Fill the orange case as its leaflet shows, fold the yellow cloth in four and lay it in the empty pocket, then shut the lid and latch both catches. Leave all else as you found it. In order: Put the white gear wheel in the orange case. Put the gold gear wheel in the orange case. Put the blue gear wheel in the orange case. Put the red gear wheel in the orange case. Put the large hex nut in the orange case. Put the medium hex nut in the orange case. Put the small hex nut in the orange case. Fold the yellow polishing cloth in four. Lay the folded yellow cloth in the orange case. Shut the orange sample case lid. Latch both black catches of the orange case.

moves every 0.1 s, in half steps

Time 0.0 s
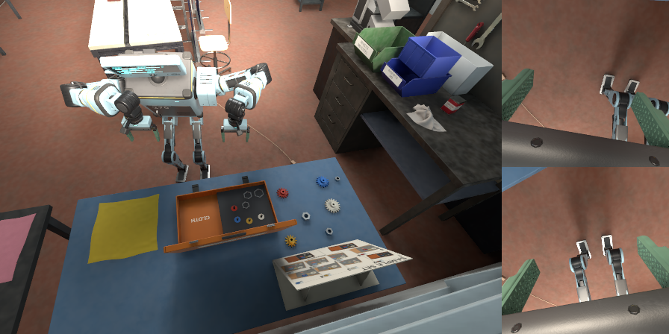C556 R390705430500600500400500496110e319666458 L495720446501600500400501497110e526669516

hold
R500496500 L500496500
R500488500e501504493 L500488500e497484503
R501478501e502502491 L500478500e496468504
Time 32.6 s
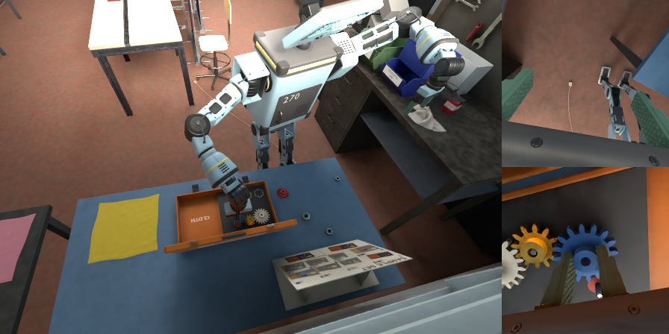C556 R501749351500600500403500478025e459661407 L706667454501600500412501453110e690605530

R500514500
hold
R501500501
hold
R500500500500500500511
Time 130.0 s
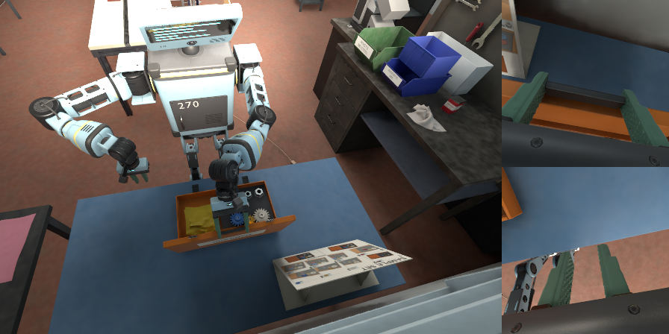C556 R394720382500600500403500477029e324653413 L498683311515578439403500476080e523654413

L480492596514504502500e566514517
L480500598514502502505e556514516
L478508597516502504500e549516515
L480516598519502504500
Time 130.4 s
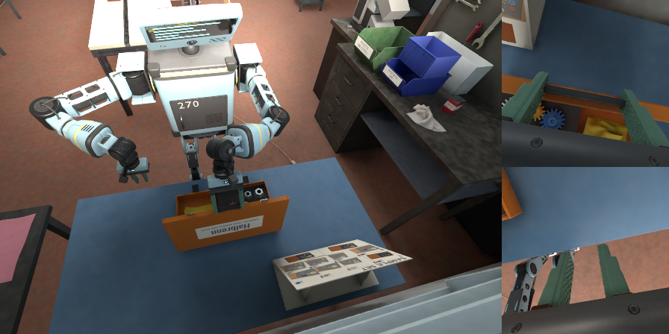C556 R394720382500600500403500477029e324653413 L493682332513582444403500478080e537657417

L480522596517500505500
L482528593516500504500
L481536591516500504500
L482542590516500504500
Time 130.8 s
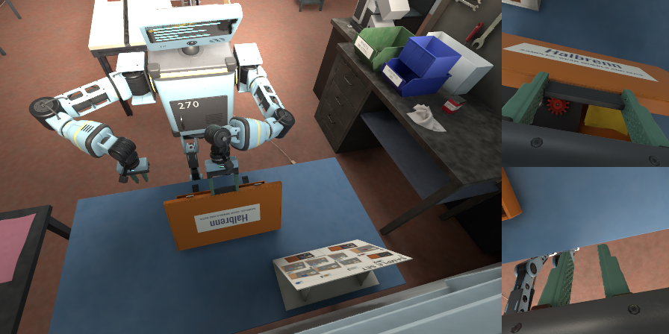C556 R394720382500600500403500477029e324653413 L489687352511587453402500478080e543664420

L482548587516500504500e519530515
L485554581514502505500e522520515
L486560577514502505500e523514516
L487568573516500504500e516524515
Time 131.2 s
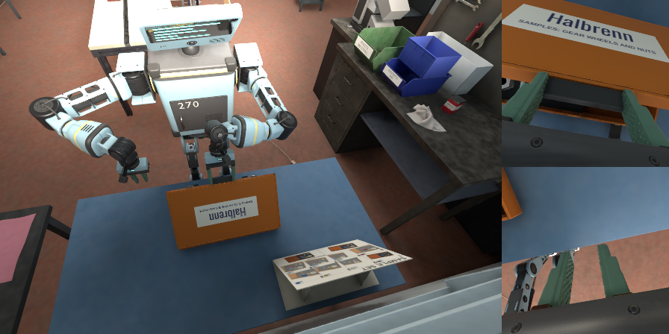C556 R394720382500600500403500477029e324653413 L485699370509591459402500478080e547668423

L487576570519500504500
L490582561517502505500
L491588554520502505500
L492590544514500505500
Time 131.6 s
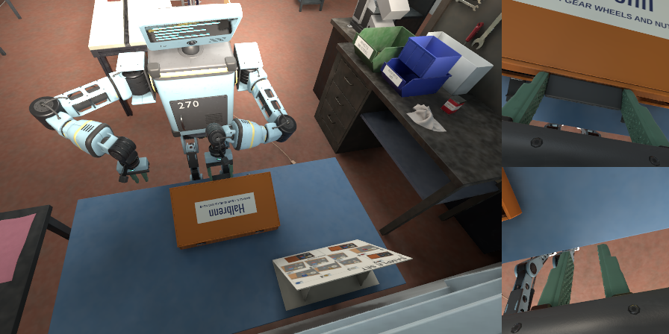C556 R394720382500600500403500477029e324653413 L482715384507595469403500478080e549678427

L493592537514500505500
L495586528513502504500
L497580521513500504500e502532518
L499562513510500504500
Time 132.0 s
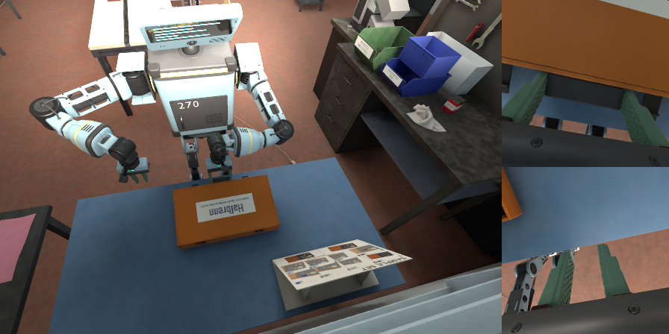C556 R394720382500600500403500477029e324653413 L480734391506597477403500477080e548688431

L500546508
L500536506504500501500
L502532504506500503500
L502530504
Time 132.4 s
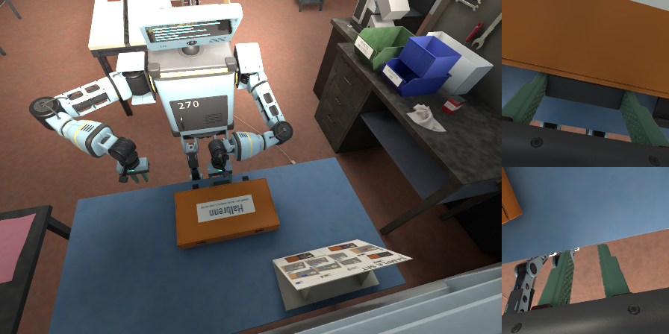C556 R394720382500600500403500477029e324653413 L480743392504598481403500478080e548691433

L502530504504500501500
L500520503504500501500
hold
hold
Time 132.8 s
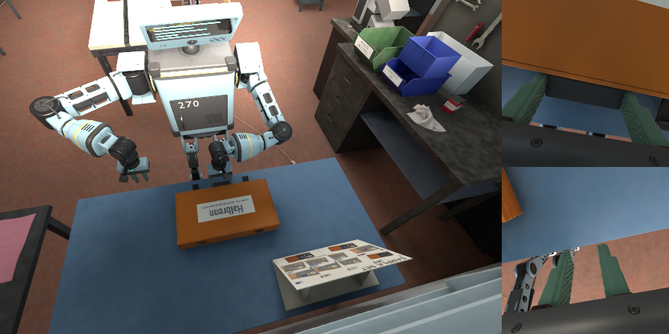C556 R394720382500600500403500477029e324652413 L480745392504598481403500478080e548692434

hold
L502518504504500501514
hold
hold
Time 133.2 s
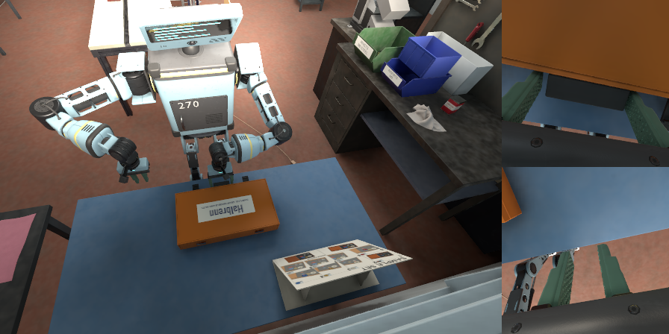C556 R394720382500600500403500477029e324653412 L480747393504599483403500478094e548693434

hold
R503500503 L499498501
R520512513496500499500 L494500519
R543526527491500498500 L490500540500500500494
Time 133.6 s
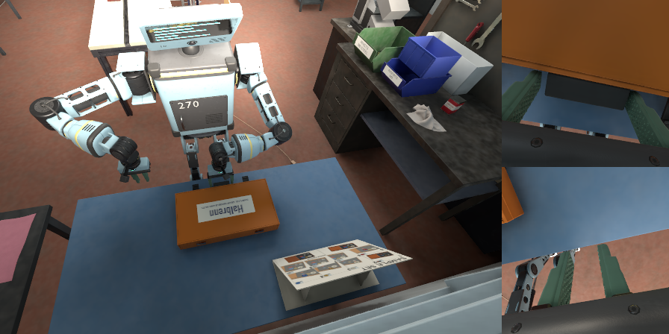C556 R396721383501600499403500478029e324653412 L480747395504599483403500477094e548694435

R564534537489500498500 L497502557497500500500
R574538544487500496500 L507502563494500497481
R578542548487500496500 L530504555487500496500e539502531
R580542546486500498497 L557506544480500495475
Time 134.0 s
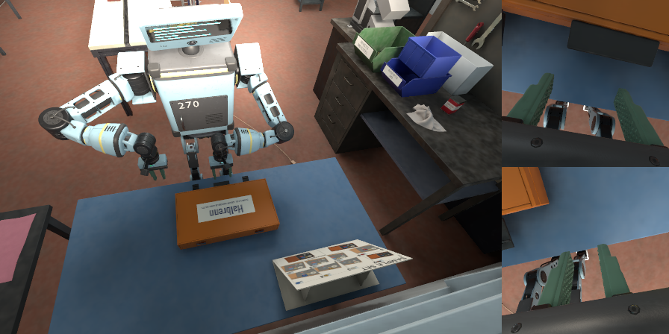C556 R411729392503599489403500478029e334659403 L482747407505597477403500477069e553696440

R580544544484500496497 L571506538477500495500
R579546541480500495491e586546457 L572508537477500495474
R575550534476500494500e591554464 L569508537479500494500
R575554525471498493491 L566508534479498494475
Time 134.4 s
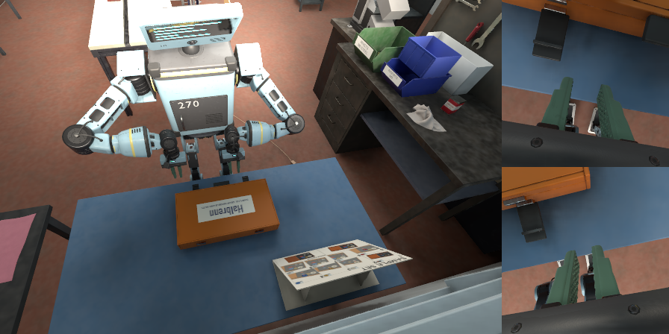C556 R429739401505597474402499478017e353669393 L498748415509591461403500478029e567694453

R572558520469498493500 L556518522481500496500
R567552513467500491495 L544528503486500498485
R551554501474500493500 L528534488
R531554487484498496500 L513532477499500499500e500498497
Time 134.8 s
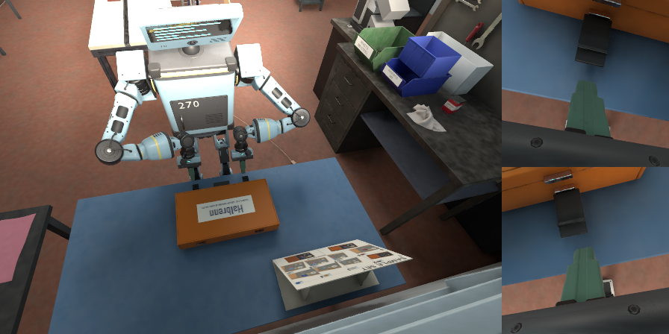C556 R443751404510588454403500478000e372684392 L508754417511587452403500477000e574693464

R516536474 L506520473
R509516470499500499500 L505506472
R503504479 L504500481
hold
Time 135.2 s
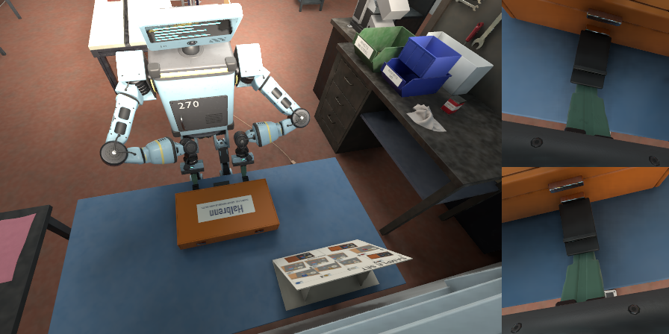C556 R445756399511587452403500477000e373686392 L509756411511587451403500477000e574693462

hold
R500478494 L500480500
R501458493 L503460497
R502452486 L502454489
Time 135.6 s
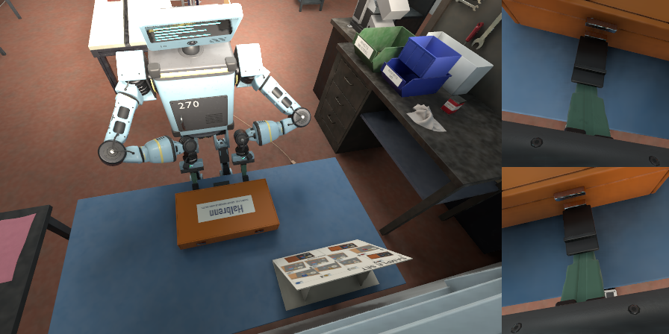C556 R445752398511587451403500477000e373683391 L509752411511587451403500477000e575691461

R505458480 L505458480
R509464470 L506466470e504476481
R509472467 L509474464
R507482466 L507484469
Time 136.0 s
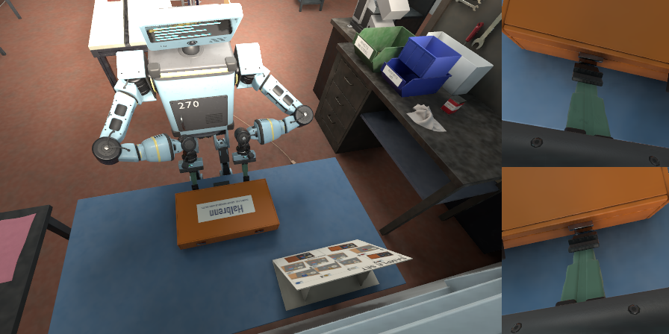C556 R447744392511587451403500477000e372677389 L510744405511587451403500477000e576686458

R505490472 L506490473
R504494484 L504494484
hold
hold
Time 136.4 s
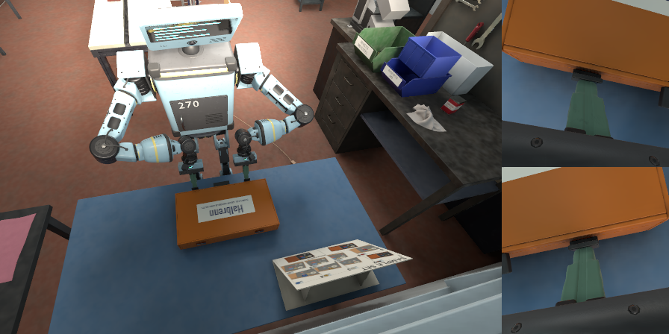C556 R448742389511587452403500477000e371675389 L511743402511587451403500477000e576685457

hold
hold
R495488517499500499510 L495488520500500500510
R489470539500500500529 L493472543503500500529
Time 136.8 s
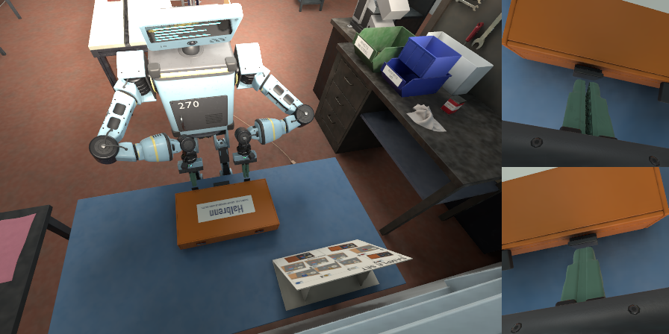C556 R447741392512587452403500477005e371675389 L510741405511587452403500477011e576685457

R481450545511500502500 L498450550511500502500
R475434536523502505540 L507434545523500505536e521454501
R470426524530502509528 L515426533531500507500
R469424515534500510529 L521424525536500509527
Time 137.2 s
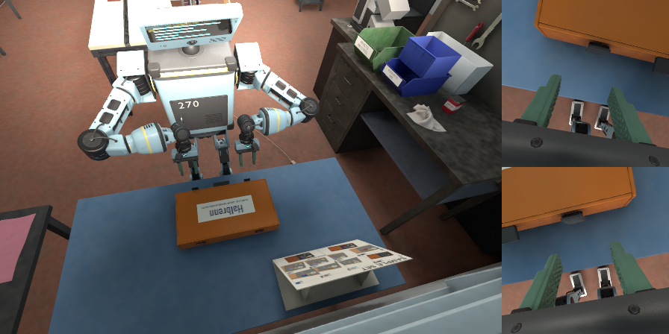C556 R441726399507594468403500478061e367667388 L513726414507594468403500477061e580677458

R474432511533500509500 L521430522531502507500
R479446508527500506500 L516444518526502505500
R487468505516502504500 L509468508516500504500
hold
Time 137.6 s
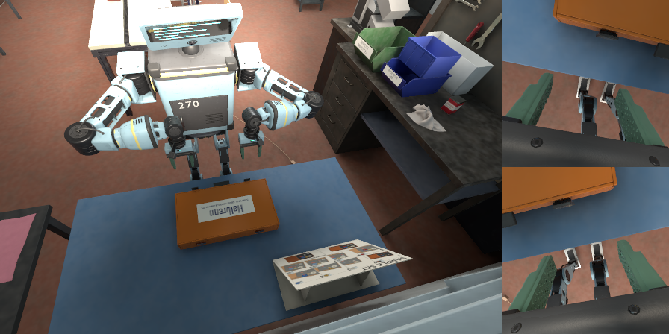C556 R437716400504598483402500478070e361659388 L515716417503598483402500478070e583669459

L500498500
hold
L500500500
hold
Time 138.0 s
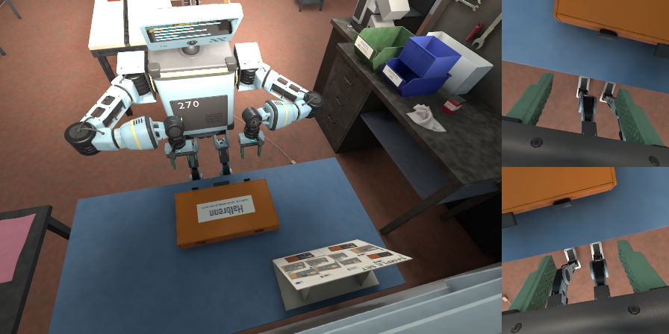C556 R437716400504598483402500478070e361659388 L515716417503598483402500478070e583669459

hold
hold
hold
hold
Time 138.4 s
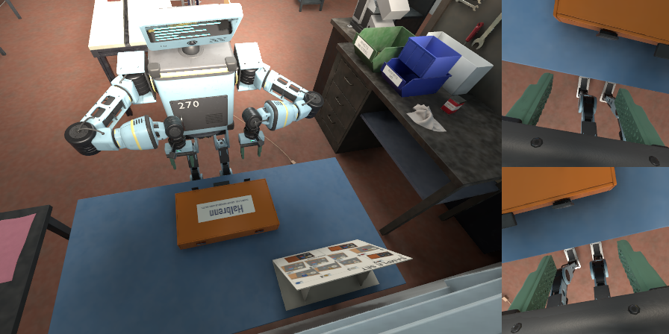C556 R437716400504598483402500478070e361659388 L515716417503598483402500478070e583669459

hold
hold
hold
hold
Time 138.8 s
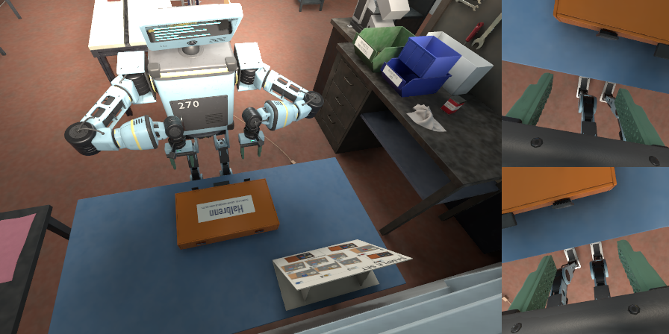C556 R437716400504598483402500478070e361659388 L515716417503598483402500478070e583669459

done
